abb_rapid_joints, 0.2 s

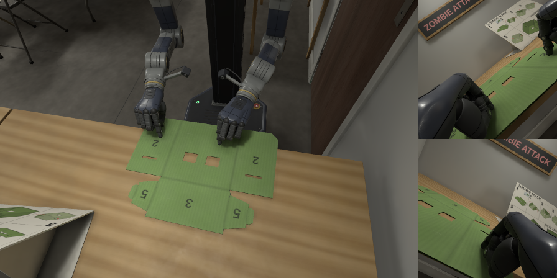R joints 10 -4 -18 109 -5 -30 13, 538 -127 11, 60 17 -78, 80 -5 60, 0, tips 21 44 80, 17 48 125, 6 43 74, -10 40 66, -22 39 60. L joints -25 3 15 104 19 -36 -20, 545 62 12, 55 -23 -80, -74 30 -59, 0, tips 21 -44 80, 17 -47 124, 6 -44 75, -10 -40 66, -22 -39 60. Torso joints 462. Base. Camera 921 129 601, -54 -15 -83, -16 99 -7
T_ROB_R: MoveAbsJ [9.8,-3.5,-18.2,108.5,-4.7,-30.2,13.1], vmax, fine, tool0;
T_ROB_R: g_MoveTo 0.0;
T_ROB_R: Set_thumb [20.9,44.4,80.1];
T_ROB_R: Set_index [17.2,47.7,124.5];
T_ROB_R: Set_middle [5.9,43.2,74.2];
T_ROB_R: Set_ring [-9.9,40.1,66.1];
T_ROB_R: Set_little [-22.2,38.7,59.7];
T_ROB_L: MoveAbsJ [-25.2,3.4,14.9,104.3,19.3,-36.1,-20.0], vmax, fine, tool0;
T_ROB_L: g_MoveTo 0.0;
T_ROB_L: Set_thumb [21.5,-43.9,80.3];
T_ROB_L: Set_index [17.3,-46.8,124.1];
T_ROB_L: Set_middle [6.2,-43.6,74.8];
T_ROB_L: Set_ring [-10.0,-39.9,66.2];
T_ROB_L: Set_little [-22.1,-38.9,59.7];
Set_torso [462.4];
Set_base [0.0,0.0,0.0];

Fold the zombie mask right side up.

T_ROB_R: MoveAbsJ [-3.6,-3.2,-5.3,108.3,-5.2,-31.0,14.6], vmax, fine, tool0;
T_ROB_R: Set_thumb [20.9,44.4,79.8];
T_ROB_R: Set_index [18.1,40.4,121.7];
T_ROB_R: Set_middle [5.7,42.8,74.5];
T_ROB_R: Set_ring [-10.0,40.1,65.7];
T_ROB_R: Set_little [-22.2,38.8,59.6];
T_ROB_L: MoveAbsJ [-25.3,3.3,14.9,103.8,19.1,-36.4,-20.1], vmax, fine, tool0;
T_ROB_L: Set_thumb [21.4,-44.0,80.3];
T_ROB_L: Set_index [19.3,-36.8,119.7];
T_ROB_L: Set_middle [6.2,-43.6,74.7];
T_ROB_L: Set_ring [-10.0,-39.9,66.1];
T_ROB_L: Set_little [-22.1,-38.9,59.6];
Set_base [-0.1,0.1,0.0];
